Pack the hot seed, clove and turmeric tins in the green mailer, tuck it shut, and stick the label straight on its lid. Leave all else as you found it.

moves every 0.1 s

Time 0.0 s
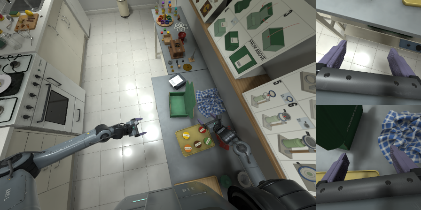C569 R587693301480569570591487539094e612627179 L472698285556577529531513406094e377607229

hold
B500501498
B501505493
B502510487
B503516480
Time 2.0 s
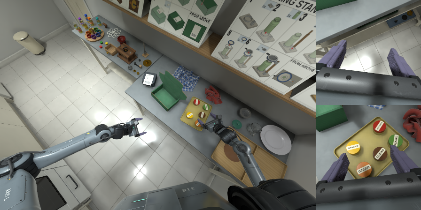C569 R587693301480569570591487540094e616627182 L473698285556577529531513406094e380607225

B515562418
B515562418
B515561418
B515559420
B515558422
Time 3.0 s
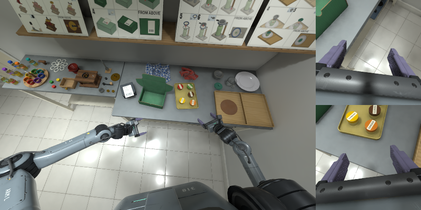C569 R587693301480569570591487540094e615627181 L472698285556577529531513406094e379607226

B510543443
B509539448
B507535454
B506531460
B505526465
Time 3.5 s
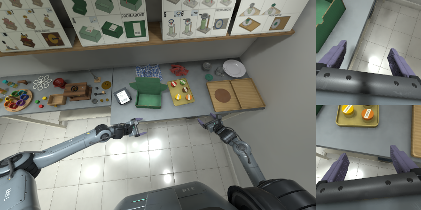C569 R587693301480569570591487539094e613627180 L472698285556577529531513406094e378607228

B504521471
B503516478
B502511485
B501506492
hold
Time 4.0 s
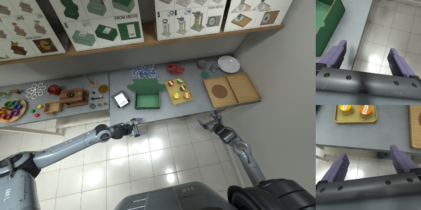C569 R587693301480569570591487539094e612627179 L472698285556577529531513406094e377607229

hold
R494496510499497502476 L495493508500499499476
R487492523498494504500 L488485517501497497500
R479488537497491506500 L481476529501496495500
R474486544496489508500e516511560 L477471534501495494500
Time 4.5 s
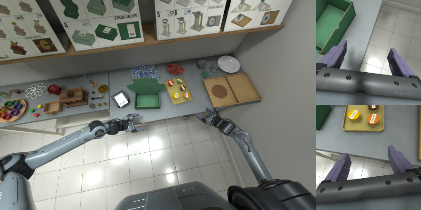C569 R580689313468569565587495549077e617629191 L466690294559574533536512407086e375603229

R473483549497489507500e511511565 L475468538501495494500
R473483549497490506500e505508565 L475468537501495494500
R473483548498491505500e498506563 L475467537500495494500
R474484549499493504500e492504561 L474468537500495494500
R473485549499494504500e487503558 L475468537501495495500
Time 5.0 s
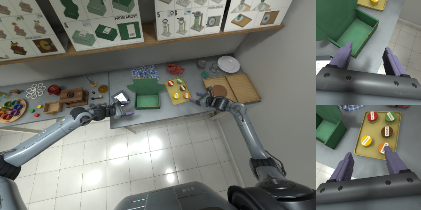C569 R565680340451567555578505563070e617634226 L452672314563567540546509412070e371595228

R473484549500495503500e482501556 L476468537500495495500
R472484549501497501500e478499553 L475468538500494495500
R472485549501498500500e476496551 L475468537500494495500
R472486549501498500500e473493549 L475468536500495495500
R473487550502499499500 L475468537500495496500
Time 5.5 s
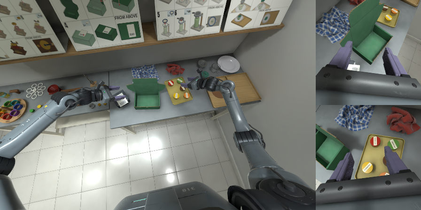C569 R549672368446565553574506567070e605632255 L438654335565560546556504417070e371589233

R472487549503501499500 L475467537500495496500
R472487547503502498500 L476469535500495496500
R477490538503502497500 L481475529499496497500
R484493527 L486482520499497499500
R492498513501501499500 L493491509500498499500
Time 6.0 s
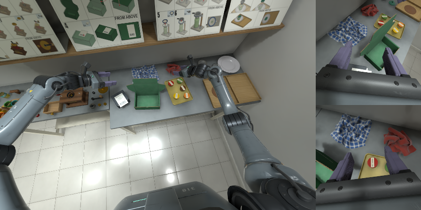C569 R537666388449564557575501566070e591625275 L428640350564557550562500421070e374584240

hold
hold
hold
L500500501
R500504500e497506498 L500504501e500502501
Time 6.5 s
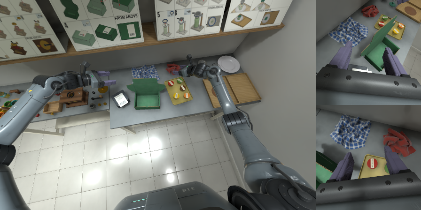C569 R537667388450564558576500565070e590624275 L427640350565557551562500421070e374584240

R500510500e497512498 L500510500e500508501
R500516499e499517499 L500516499e500515500
R500520500e500520499 L500521500e500520500
R500525500e500522499 L500525500e501523501
R500525500e500522499 L500524500e501523500
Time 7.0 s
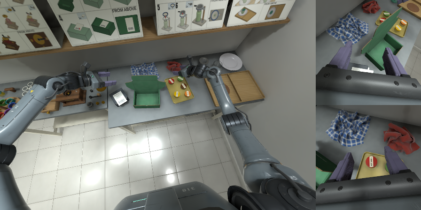C569 R537668388450564558576500565070e589624275 L427642350565557551562500421070e375583241

R500523500e500521499 L500523500e500522500
R500521500e500521499 L500521500e500521500
R500520500e500521499 L500520500e500520500
R500520500e501521500 L500520500e500520500
R500521500e501521500 L500522500e500522500
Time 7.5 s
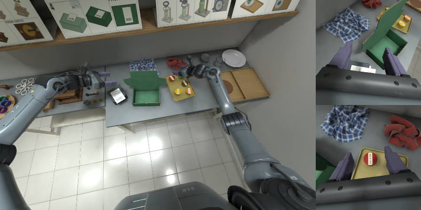C569 R537668388450564558576500565070e589624275 L427642350565557551562500421070e375583241

R500520500e500521500 L500520500e500521500
R500520500e500521500 L500520500e500520500
R500521500e500521500 L500520500e500521500
R500521500e500521500 L500521500e500521500
R500519500e500521500 L500519500e500520500
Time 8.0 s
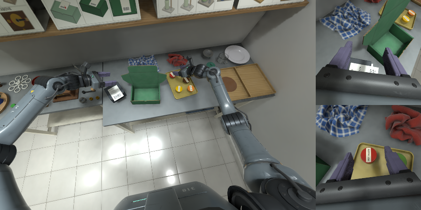C569 R537668388450564558576500565070e589624275 L427642350565557551562500421070e375583241

R500515500e501520500 L500515500e499518499
R500509500e501513500 L500509500e499512499
hold
hold
hold
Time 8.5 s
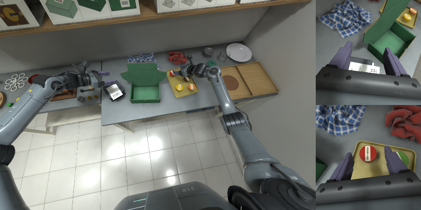C569 R537667388450564558576500565070e590625275 L427640350565557551562500422070e374584240

hold
hold
R494511504 L500500500
R489521508
R485527510
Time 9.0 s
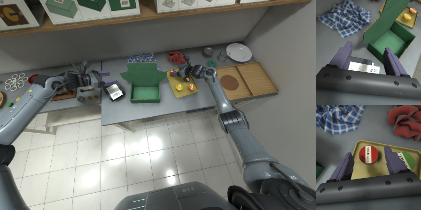C569 R533673391450564558575500566070e587624277 L427640350565557551562500421070e374584240

R486528510e485493512
R490523509e489490512
R494516508e490489510
R497508504500501500500e495494505
hold
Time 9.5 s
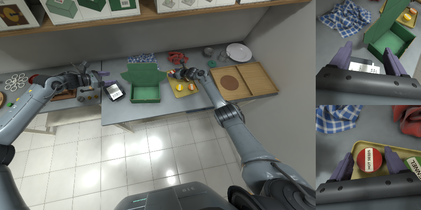C569 R529682394450564558576500565070e580620283 L427640350565557551562500421070e374584240

hold
hold
R500500501500500500476
hold
hold
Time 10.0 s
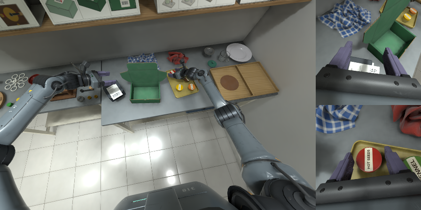C569 R529682394450564558576500565068e580620283 L427640350565557551562500421070e374584240

hold
hold
hold
R500498500
R500488500
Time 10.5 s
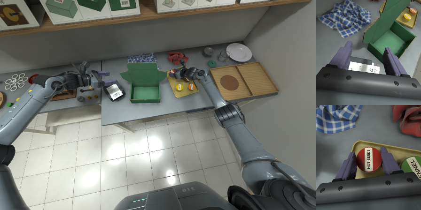C569 R529681394450564558576500565054e580620283 L427640350565557551562500421070e374584240

R500476498
R499468489500497500500
R497467476500493500500
R495476462500490500500
R494487452500487500500
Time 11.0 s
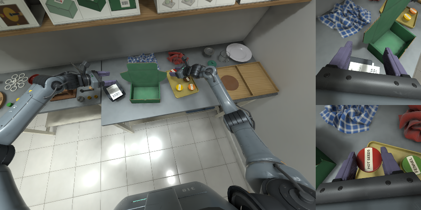C569 R528666382445564553569499573054e592622277 L427640350565557551562500421070e374584240

R493493447500486500500e524511476
R493493447500486501500e521510476
R492493447499485501500e521506479
R492492447499485500500e519503481
R485492449500484500500
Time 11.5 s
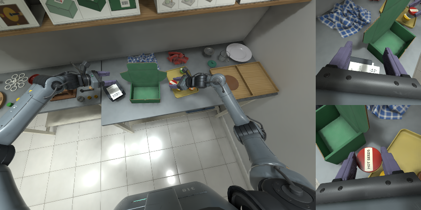C569 R524662352433565536547499588054e604627264 L428640350565557551562500421070e374584240

R476493453500484501500
R464495465499484501500
R454496479499485500500
R448496492500487500500
R448497499500489500500e462499526
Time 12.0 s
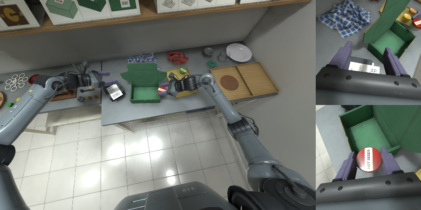C569 R501660339425564517521500598054e598627268 L427641350565557551562500421070e374584240

R449498501500490500500e459497525
R449498502500490500500e458493525
R449498503500490500500
R449498503500491500500
R449501503500492500500
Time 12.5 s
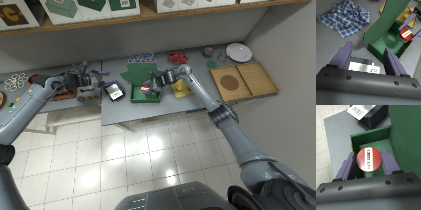C569 R472659341423564502503500600054e574622282 L427640350565557551562500421070e374584240

R452505504500493500500
R462509504500496500500
R474510504
R487507502
R497502501
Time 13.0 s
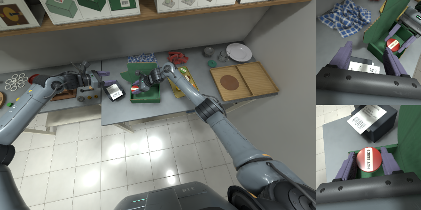C569 R457662342423564498497500600054e557615288 L427640350565557551562500421070e374584240

hold
hold
R500510502
R500521505
R500528505
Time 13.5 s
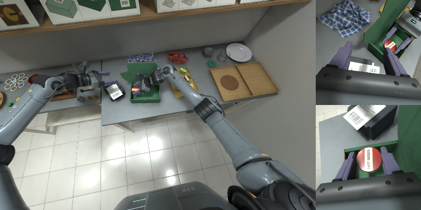C569 R457669344423564498497500600054e556614288 L427640350565557551562500421070e374584240

R500531504
R500530502
R501525502
R500517501e493494502
R500510501
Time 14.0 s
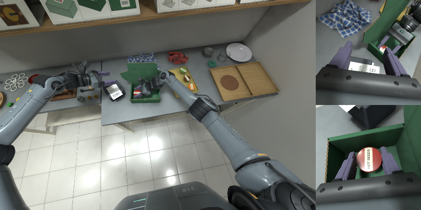C569 R457682344423564498497500600054e549612288 L427640350565557551562500421070e374584240

R501505500
hold
hold
R500501500500500500516
hold
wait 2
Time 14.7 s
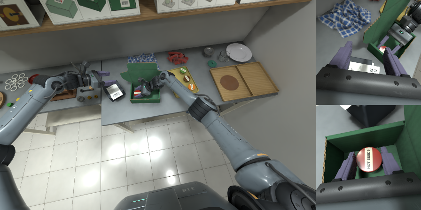C569 R457683345423564498498500600063e549612288 L427640350565557551562500421070e374584240

hold
hold
R500497500
R500488500
R501478500e519499505
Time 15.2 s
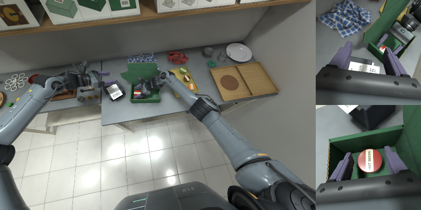C569 R457679344423564498498500600070e550612288 L427640350565557551562500421070e374584240

R505467498e531497507
R511460494e537498505
R524466493500502499500
R536477496499505499500
R545489500499508499500
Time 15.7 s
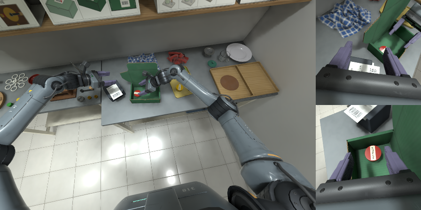C569 R470663343424565502503500600070e572613289 L427640350565557551562500421070e374584240

R549498503499509499500
R551502503499509498500
R551501504499509498500e538508482
R550501505499509499500e534508480
R550502505499509499500
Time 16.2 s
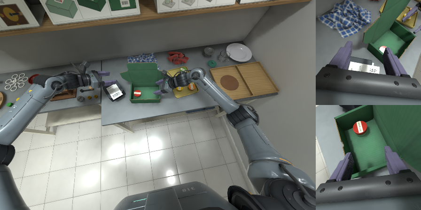C569 R498663345428568515521501598070e594617280 L427640350565557551562500421070e374584240

R550500508500509498500
R550500511500509498500
R549499515499509498500
R547498518499509498500
R546497522499509498500
